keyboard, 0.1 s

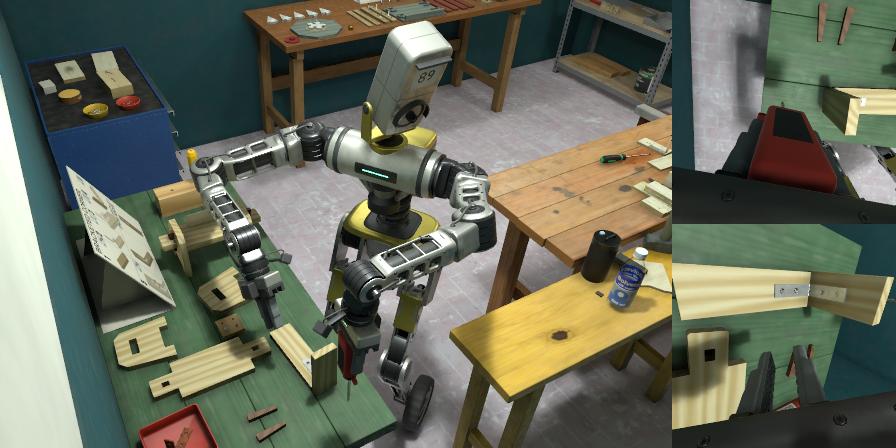R -134 1040 921, 31 81 -51, 67 -56 -48, 20. L 42 933 737, -8 100 -3, -40 0 92, 42. Base. Camera 1988, 1 63 78, 100 -1 0

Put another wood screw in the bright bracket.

R> a13 f5 w7 i4 e9 l4 L> x10
